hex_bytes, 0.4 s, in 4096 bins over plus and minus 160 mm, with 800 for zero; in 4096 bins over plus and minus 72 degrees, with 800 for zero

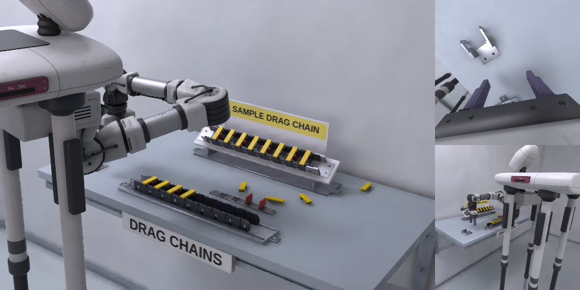R -285 753 1838, 1 100 -1, 77 0 63, 78. Base. Camera 1674, 1 37 93, 100 -4 0

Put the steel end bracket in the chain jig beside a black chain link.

B1A69681C7F580666D49B800800800
